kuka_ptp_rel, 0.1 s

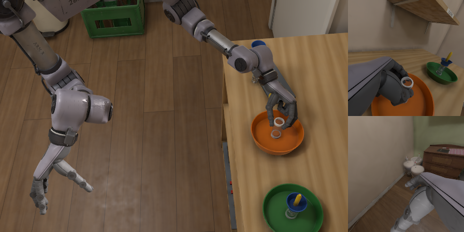R joints 2 -7 126 -48 -99 105, 410 -372 294, 62 -12 -78, -34 -93 -13, 96, tips 15 -12 123, 26 105 124, 5 106 125, -16 106 122, -40 102 103. L joints -1 11 89 33 -31 33, 542 270 78, 40 -63 -67, -86 -50 -4, 22, tips 16 -29 123, 22 -66 125, 5 -68 125, -12 -43 56, -28 -40 51. Torso joints 735. Base. Camera 892 -352 1132, -47 31 -82, 65 76 -8

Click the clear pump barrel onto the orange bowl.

L: GRIP(7.1)
L: SET_thumb({thumb_x -0.1, thumb_y 1.3, thumb_z 1.6})
L: SET_middle({middle_x 0.0, middle_y -0.9, middle_z 0.5})
